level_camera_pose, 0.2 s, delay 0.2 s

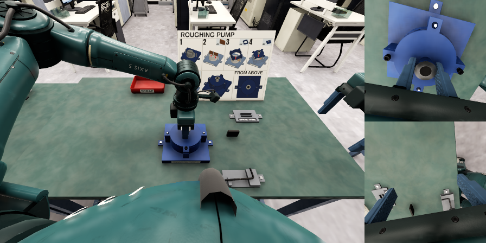R 397 291 237, 0 100 0, 0 0 -100, 110. L 10 406 314, 0 100 -2, -1 -2 -100, 34. Base. Head 10 49. Camera 486, 0 75 66, 100 0 0
R599573309500600500500500400110 L503602328500600498499498400034 B500500500 E500500

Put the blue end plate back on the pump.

L503602328500600499499499400046
